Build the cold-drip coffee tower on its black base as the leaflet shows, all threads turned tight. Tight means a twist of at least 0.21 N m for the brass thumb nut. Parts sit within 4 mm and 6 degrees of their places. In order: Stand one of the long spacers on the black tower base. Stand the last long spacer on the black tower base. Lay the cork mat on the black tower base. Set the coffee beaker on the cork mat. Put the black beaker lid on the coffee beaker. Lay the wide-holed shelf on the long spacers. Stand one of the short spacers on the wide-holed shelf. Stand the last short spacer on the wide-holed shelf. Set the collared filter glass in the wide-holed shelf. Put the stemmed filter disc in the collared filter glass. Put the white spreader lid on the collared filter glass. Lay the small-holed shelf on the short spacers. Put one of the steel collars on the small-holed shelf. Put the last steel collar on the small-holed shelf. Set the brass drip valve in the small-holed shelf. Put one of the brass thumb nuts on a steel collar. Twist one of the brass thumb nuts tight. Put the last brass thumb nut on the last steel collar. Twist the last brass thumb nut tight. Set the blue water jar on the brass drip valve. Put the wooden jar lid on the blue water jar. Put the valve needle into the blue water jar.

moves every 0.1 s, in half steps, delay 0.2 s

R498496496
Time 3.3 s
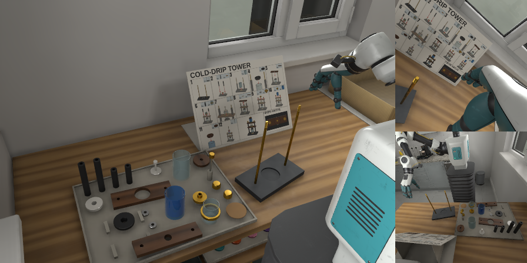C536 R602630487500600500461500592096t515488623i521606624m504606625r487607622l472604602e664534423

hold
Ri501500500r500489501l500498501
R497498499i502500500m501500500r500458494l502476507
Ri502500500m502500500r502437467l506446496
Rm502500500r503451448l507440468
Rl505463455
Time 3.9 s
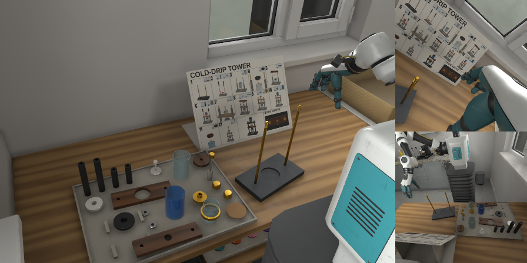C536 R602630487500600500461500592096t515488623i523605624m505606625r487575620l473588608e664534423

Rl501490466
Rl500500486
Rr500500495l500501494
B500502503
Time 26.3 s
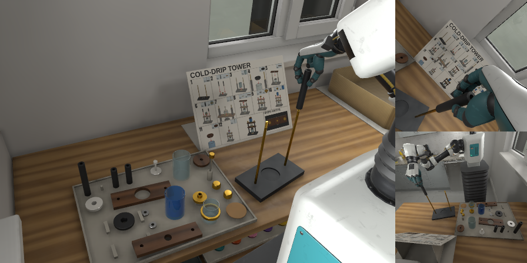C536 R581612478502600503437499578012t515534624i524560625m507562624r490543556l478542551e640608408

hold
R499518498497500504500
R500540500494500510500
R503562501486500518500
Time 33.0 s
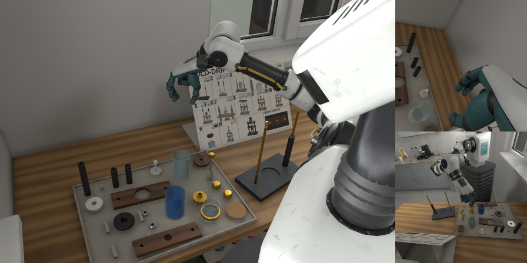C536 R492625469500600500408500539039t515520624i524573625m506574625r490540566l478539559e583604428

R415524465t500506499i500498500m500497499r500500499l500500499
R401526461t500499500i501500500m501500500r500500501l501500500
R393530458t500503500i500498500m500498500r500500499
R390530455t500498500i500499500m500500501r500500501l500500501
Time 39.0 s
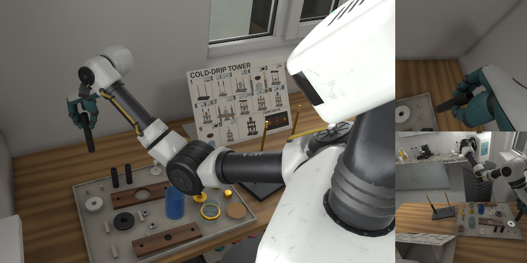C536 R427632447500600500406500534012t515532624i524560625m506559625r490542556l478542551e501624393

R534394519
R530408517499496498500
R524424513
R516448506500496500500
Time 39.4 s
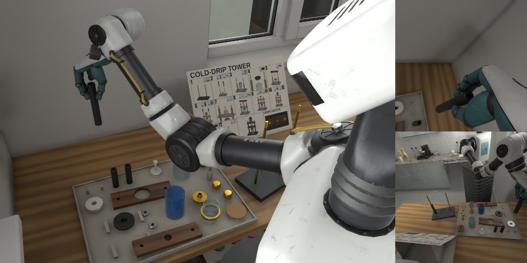C536 R433611452500600500405500531012t515532624i524560625m506559625r490542556l478542551e500614401

R507474501500498500500
hold
R501496497
hold
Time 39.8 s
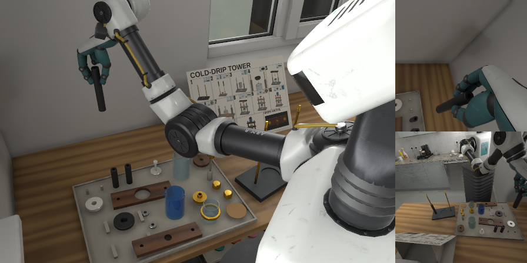C536 R436603454500600500404500530012t515532624i524560625m506559625r490542556l478542551e499607404

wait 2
B499500497
B495501488
B489503475
B483505461
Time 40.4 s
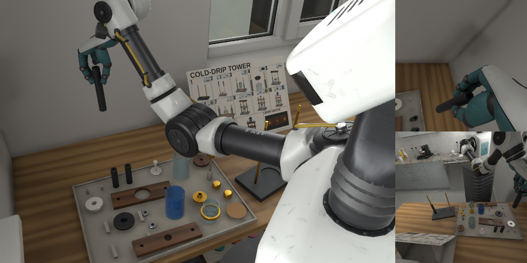C536 R437603454500600500405500530012t515532624i524560625m506559625r490542556l478542551e500607404

B478507449
B474508440
B472509432
B470510426
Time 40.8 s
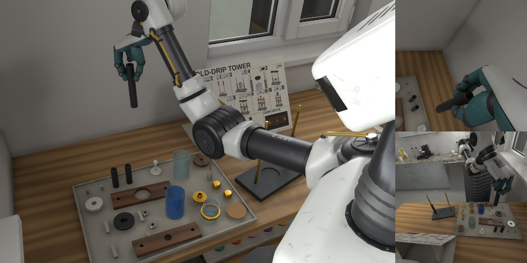C536 R462603460500600500409500542012t515532624i524560625m506559625r490542556l478542551e515607403

B468511424
B468511425
B470510428
B472509432
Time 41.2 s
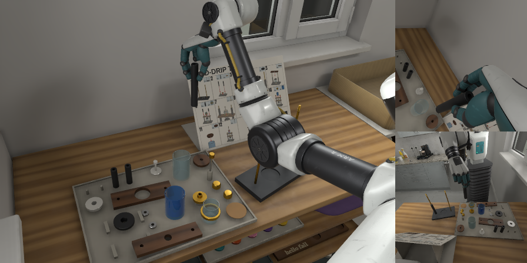C536 R500603464500600500419500559012t515532624i524560625m506559625r490542556l478542551e544607397

B475508440
B479507449
B484505462
B489503474
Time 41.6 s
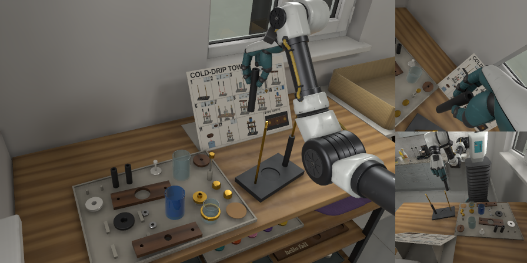C536 R544603458500600500434500575012t515532624i524560625m506559625r490542556l478542551e570606385

B495501487
hold
hold
hold
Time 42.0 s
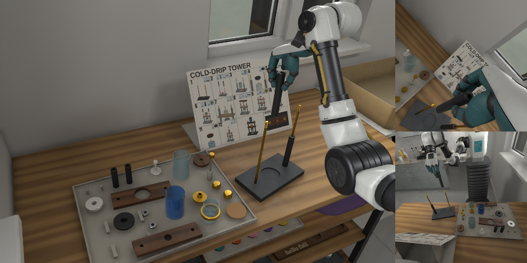C536 R556603454500600500439500579012t515532624i524560625m506559625r490542556l478542551e580606378

hold
hold
hold
hold
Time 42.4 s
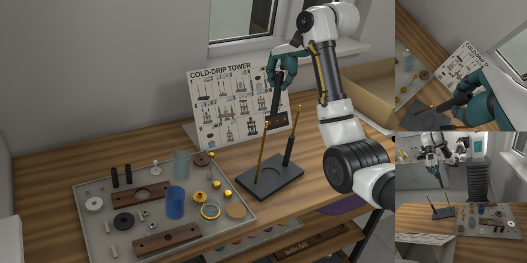C536 R556603455500600500439500579012t515532624i524560625m506559625r490542556l478542551e579607378

hold
R487506500501498502500
R478516500
R479524499499498503500
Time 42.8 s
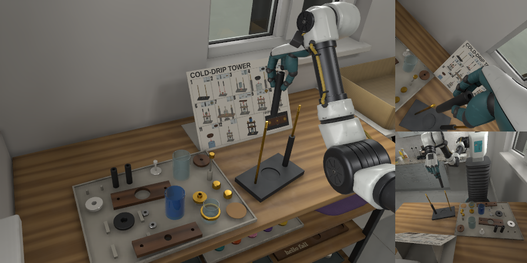C536 R556603455500600500439500579012t515532624i524560625m506559625r490542556l478542551e579607378

R490522498
R496514497501500502500
hold
hold
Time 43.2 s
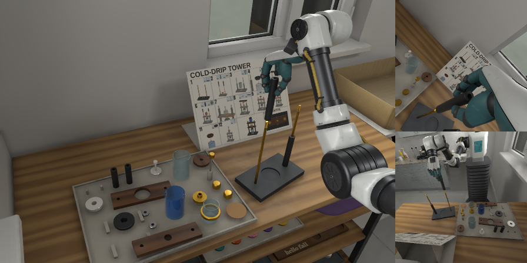C536 R553608456499600499438500578012t515532624i524560625m506559625r490542556l478542551e579609377

hold
R500498496
R501504497500498500500
R501506497
R499508498
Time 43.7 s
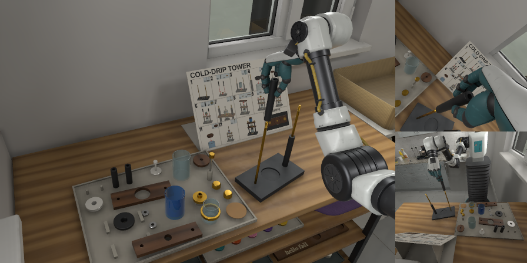C536 R553609456498600500438499579012t515532624i524560625m506559625r490542556l478542551e579610377

R498506496
R498506496
R498506496
R499508498
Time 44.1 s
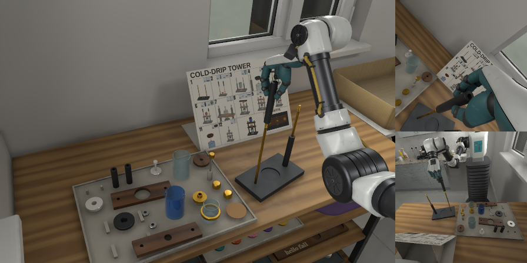C536 R553611456498600500437499578012t515532624i524560625m506559625r490542556l478542551e579611377

R501506497
hold
hold
Rt502510497i498495498m500496499r500501499
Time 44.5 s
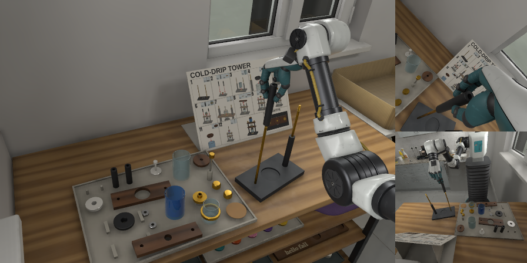C536 R553613456498600500437499578012t515532624i524560625m506559625r490542556l478542551e580613376

hold
R498498496501500502500
R498516496498500505500
R501538497494500510500
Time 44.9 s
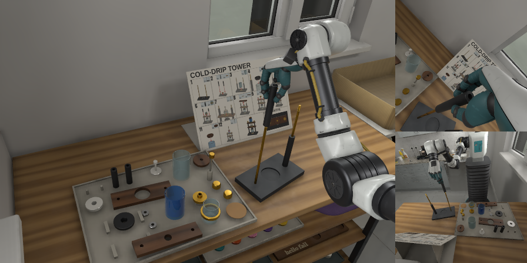C536 R553613456498600500437499578012t516532624i523560625m507559625r490543556l478542551e580613376

R502558499486500518500
R503572501481500525500
R505576502476500529500
R504580500475500532500
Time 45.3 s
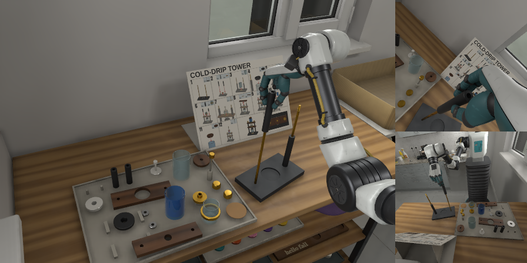C536 R553620456492600496437498578012t516532624i523561625m507559625r490543556l478542551e584616375

R504578500477500531500
R504580498477500531500
R503584501479500526500t499510497
R502588499485500520500
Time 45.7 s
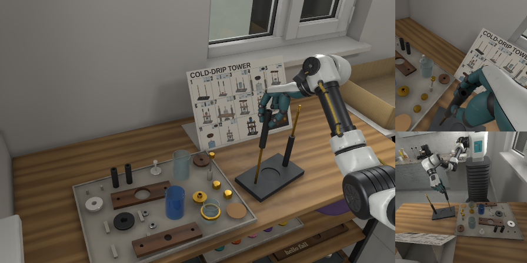C536 R553636456473594480438499578012t516532624i523561625m507559625r490543556l478542551e593621374

R499596498493500512500
R498600496
R498592496
R498576496
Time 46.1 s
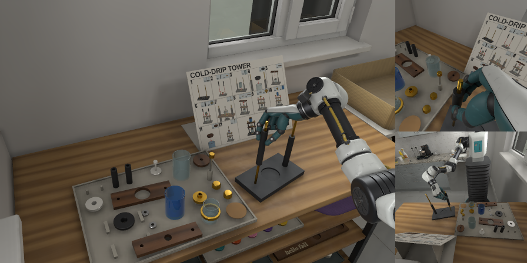C536 R553653456460586470438498578012t515532624i523561625m507559625r490543556l478542551e596622374

R498556496
R498538496
R498518496
hold
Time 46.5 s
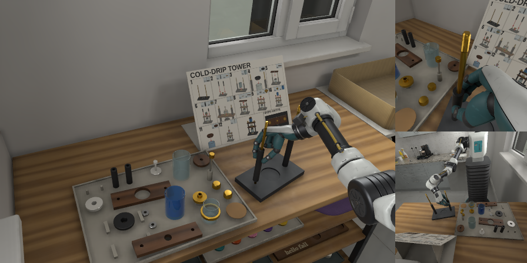C536 R553670456459586469438498578012t515532624i523560625m507559625r490543556l478542551e595622374

hold
hold
hold
Rt501507498i500496499m499497499
R500494496t500502500i500499500m500499500
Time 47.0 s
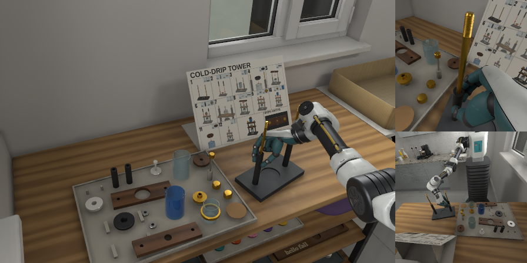C536 R553673456459586470438498578012t515532624i523560625m507559625r490543556l478542551e594622374

Rt500499500i500501500m500501500
R501492497t500497500i500503500m501504500
R507482501t500495500i500505500m500506500
R512466506t500488500i500511500m500513500r500498504l501498502
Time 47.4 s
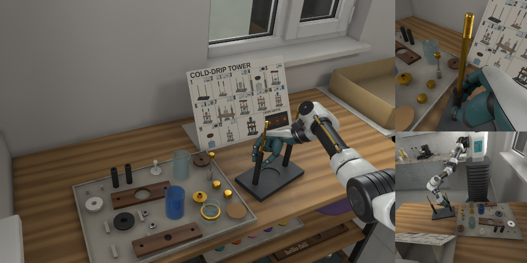C536 R553673456459586470438498578015t515530624i524562625m506560625r490543556l478542551e594622374

R518444509t500492500r500499504l501498503
R519424511r500498507l500498506
R517406507501500497500l500499505
R508400503504500494500r500500504
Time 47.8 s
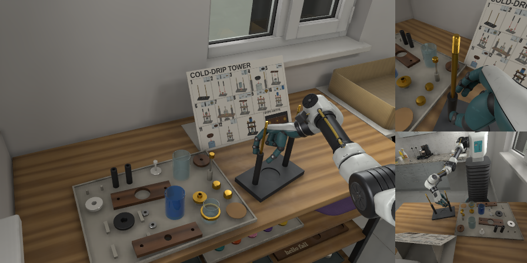C536 R555667458459586470438498578035t515521624i524571625m507571625r490541559l479540553e595620375

R501404497512500483500r500500502l501500502
R497416495518500474500r500500502
R494424492521500470500l500500501
R494426492523500469500r500500501l500500501
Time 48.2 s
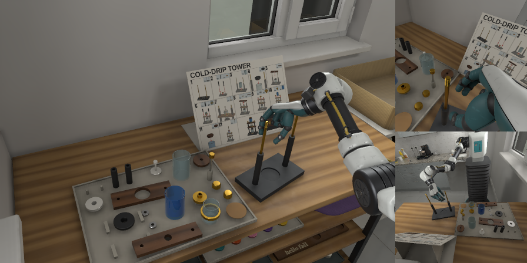C536 R558648460466590474438498578038t514521624i524573625m507573625r490540564l479539558e597618376

R495426494523500469500r500500501
R495428494523500469500
R495432494521500470500
R493438494518500474500
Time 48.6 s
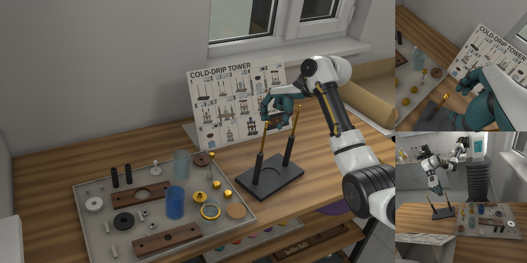C536 R558635460485598489438499578038t514521624i524573625m507573625r490540566l479539560e591620375

R496460495512500483500
R498482496
hold
hold
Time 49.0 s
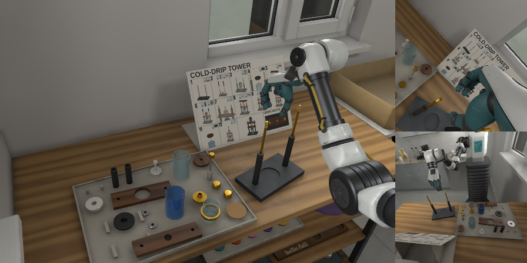C536 R557625460500600500438500578038t514521624i524573625m507573625r490540566l479539560e584618375

R485506478500496500500t501488500i500512500m500512500
R470514456500490500500t501484500i500516500m500515500
R453526434500486500500t500487500
R445532422500482500500
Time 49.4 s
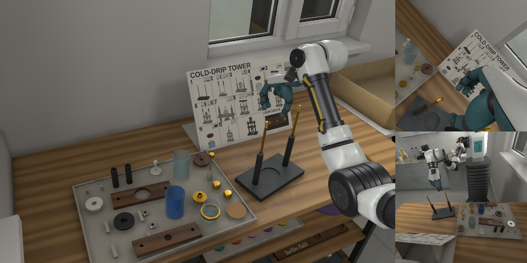C536 R556626458500600500437500577050t515515624i524580626m507580625r490540566l479539560e584618374

R438540412499480498500t500498500
R440544411499478498500
R443554417498478501500
R449568425498478501500
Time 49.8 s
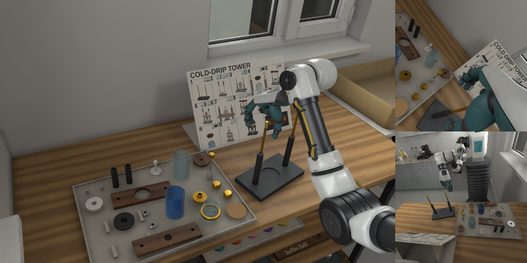C536 R547632445500600500429500570068t515505624i524589625m507588625r490540566l479539560e580629366

R457584438498478501500
R469598453500478500500
R482606471500480500500
R490612485500480500500
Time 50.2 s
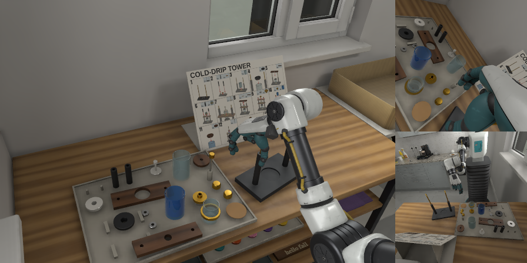C536 R536648429500600500418500558069t515505624i524589625m507588625r490540566l479539560e575640355

R497612493
R498612496500494500500
R498604496
R500594496
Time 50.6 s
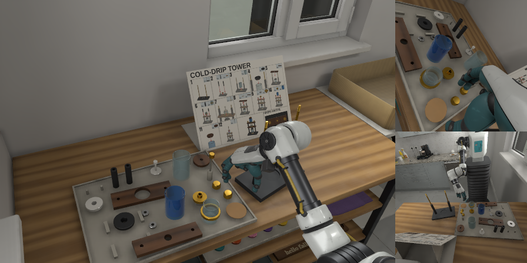C536 R535670427500600500413500549069t515505624i524589625m507588625r490540566l479539560e577647347

R500574496
R501554497
R499528498
hold
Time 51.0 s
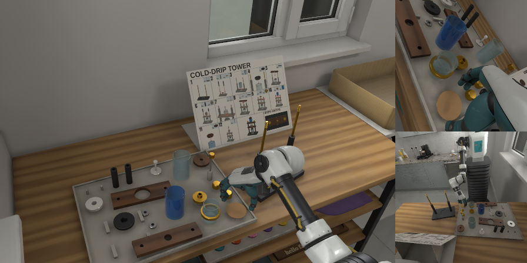C536 R535688427500600499412501548069t515505624i524589625m507588625r490540566l479539560e579651343

hold
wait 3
R497500499
R497506499
R497508499
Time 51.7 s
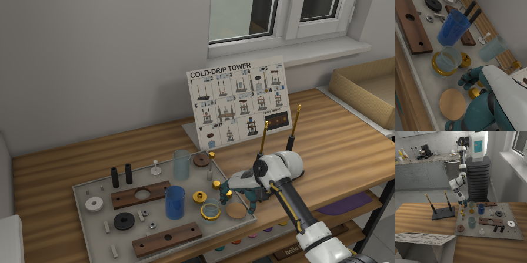C536 R535691427500600500412500548069t515505624i524589625m507588625r490540566l479539560e580651342

R497508499
R499508498
R499508498
R499508498
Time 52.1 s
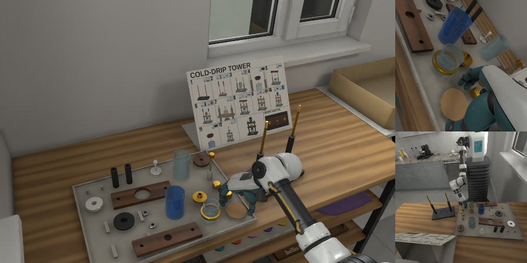C536 R534693427500600500412500548069t515505624i524589625m507588625r490540566l479539560e579651342

R498508496
R498504496
hold
hold
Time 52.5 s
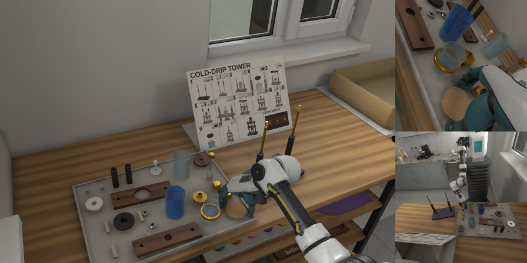C536 R534695427500600500412500548069t515505624i524589625m507588625r490540566l479539560e579651342

Rt500506500i500495500m500495500
hold
Rt500506500i500495500m500495500
Rt500505500i500495500m500495500
Rt500501500i500499500m500499500
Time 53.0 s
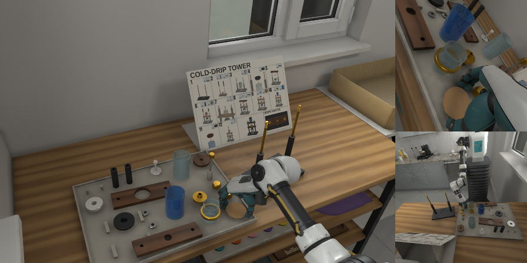C536 R534695427500600500412500548060t515509624i524584625m507584625r490540566l479539560e579651342

Rt500506500i500499500m500498500r500500499l500500499
Rt500510500i500497500m500497500r500500497l501500497
hold
Ri500495500m500495499r500500497l501501497
Rm500494499r500500497l501501497
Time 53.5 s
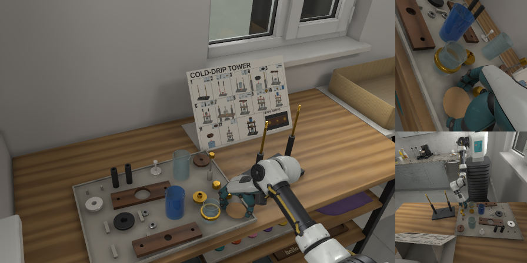C536 R534695427500600500412500548058t515511624i524583625m507584626r490540565l479539558e579651342

hold
Rr500500497l500500498
R499488498
R501472497t501509499i499496500r500501497l500500498
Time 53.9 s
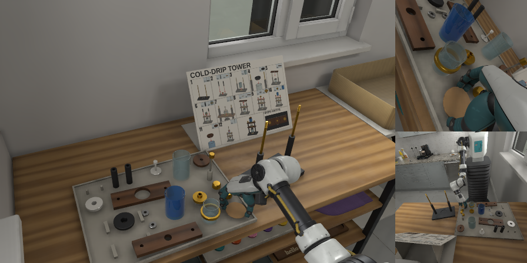C536 R534695427500600500412500548057t515511625i524582626m507583625r490540561l479540555e579651342

R498448501
R496426506501502502500t500498500i500500499m500500501r500500507l500499506
R493404512501504502500i500501500
R493412512500504500500m500501500
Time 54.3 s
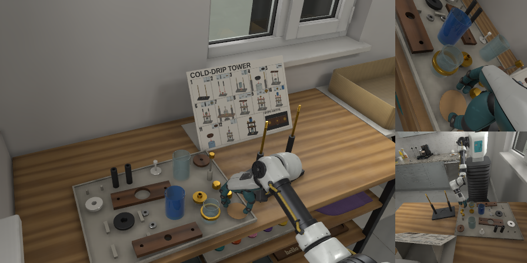C536 R534691427500600500412500548044t516519624i523579626m507578625r490541558l479540553e579651342

R494446507
R498482501
hold
Rt500497500i500502500m500502500
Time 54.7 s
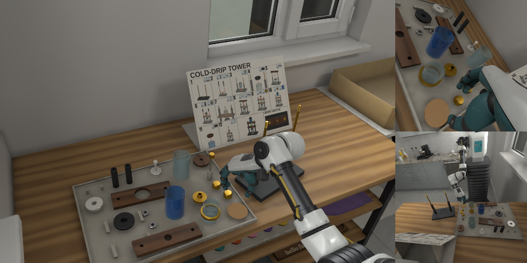C536 R533676429500600500413500550049t515515624i523580625m507579625r490540566l479539559e577648346

R504508489500496500500t500490500i500509500m500509500
R509524482500492500500
R510544480500488500500
R508556485502486499500
